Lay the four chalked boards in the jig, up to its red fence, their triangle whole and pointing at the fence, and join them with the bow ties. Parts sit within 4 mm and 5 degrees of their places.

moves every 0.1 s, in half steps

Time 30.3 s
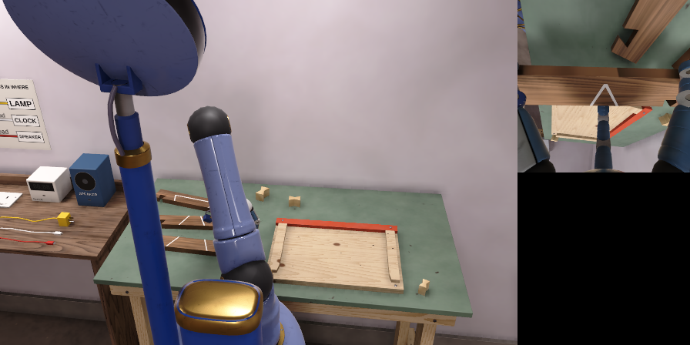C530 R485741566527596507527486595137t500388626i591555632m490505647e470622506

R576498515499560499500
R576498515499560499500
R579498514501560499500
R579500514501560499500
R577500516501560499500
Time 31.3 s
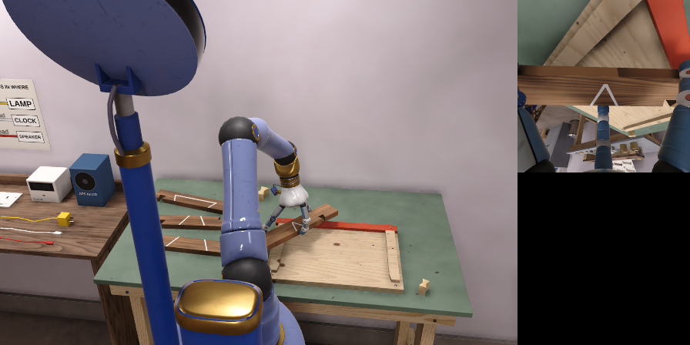C530 R528742573516596477598486512137t500388626i591555632m490505647e485637525

R579506514501560499500
R577506513500560500500
R578510512500560500500
R578516512501560499500
R573524512503556500500
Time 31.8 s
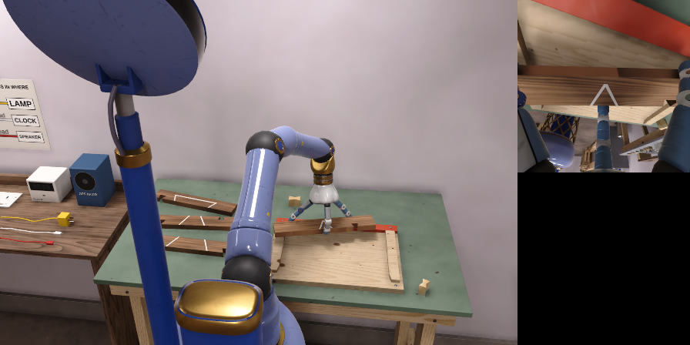C530 R546744576504596472592485464137t500388626i591555632m490505647e500651534

R557528508503544500500
R540526506501530499500
R519516503501514499500
hold
hold
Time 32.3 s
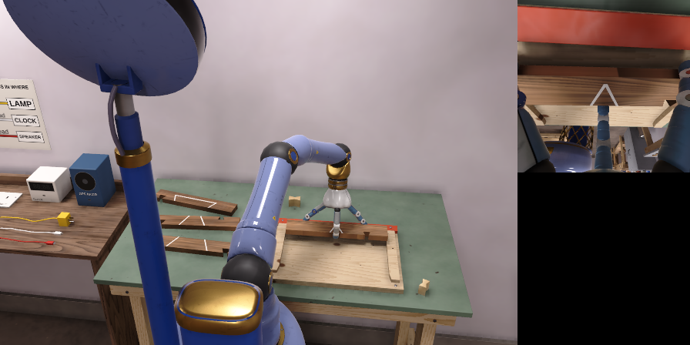C530 R554750578497596472581485443137t500388626i591555632m490505647e509660536

hold
hold
R496504496499502504500
R492510490497504506500
R494514492
R498512496
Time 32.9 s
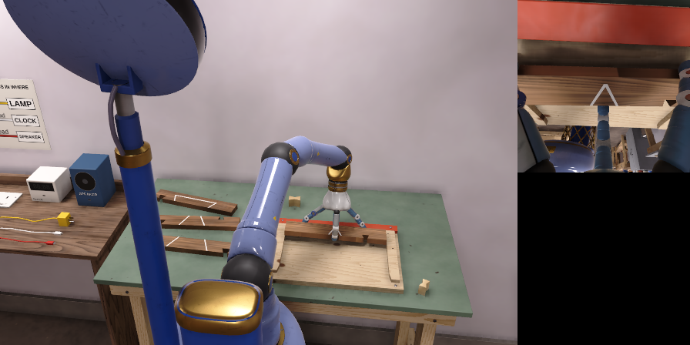C530 R553752576495596471580487442137t500388626i591555632m490505647e509660536

R503508497
R507506498
R504508498
R500510500500500497500
R500512500
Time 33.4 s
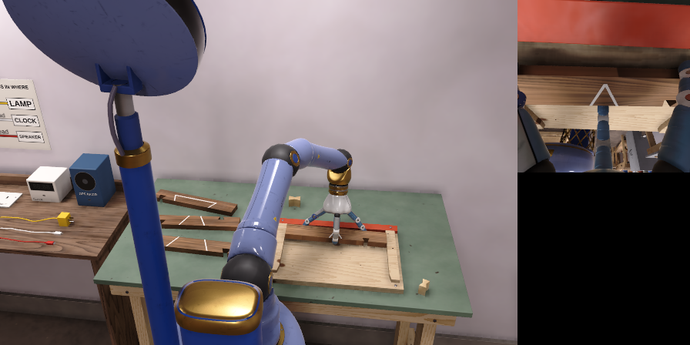C530 R554755576495596471580486442137t500388626i591555632m490505647e509662537

R500510500500500497500
R500506500
hold
hold
hold
Rt500508507i503496499m494504499
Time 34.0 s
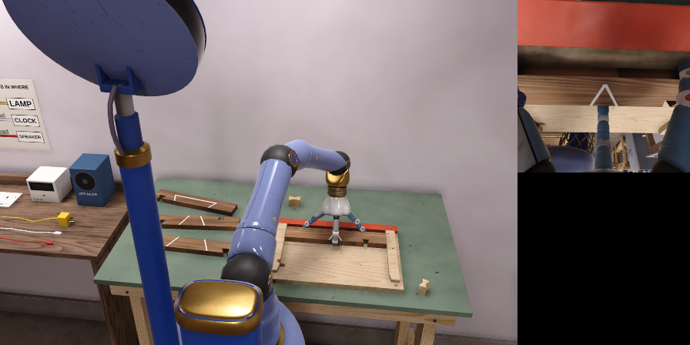C530 R554756576497596471580485442137t500388626i591555632m489505647e509663537

Rt500509508i505494499
Ri506494498m494503499
Rm493504500
Ri499501500m494503501
Ri495505501m497502501
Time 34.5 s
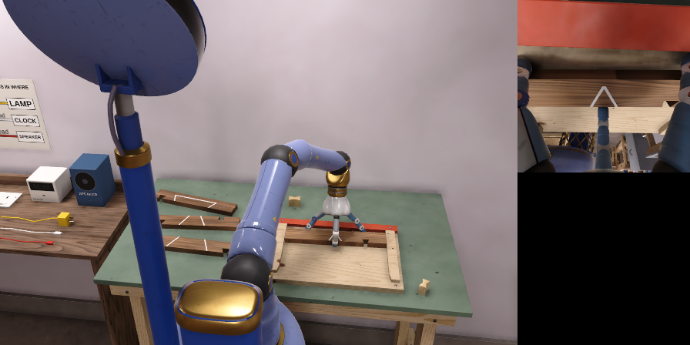C530 R554756576497596471580485442140t500396633i596549631m480510647e509662537

Ri493507502
Ri497503501m501500501
hold
Ri501498500
Ri501499500
hold
R500500500501500499500
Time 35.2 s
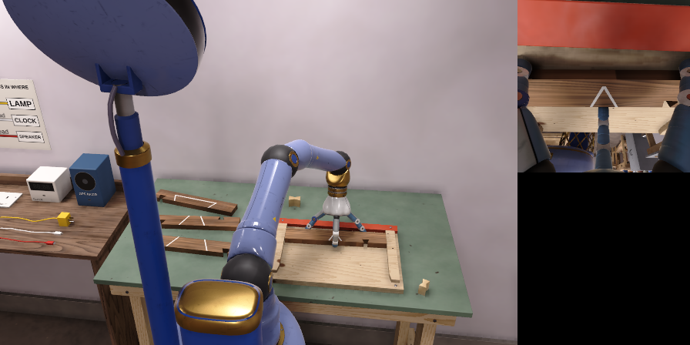C530 R554756576496596471580485442140t500396633i592554632m480511648e509663537

R500500500511502497500
R500498500522502496500
R500496500531502496500
R500494500534502495500m499500499
R501494501534504495500m499501499
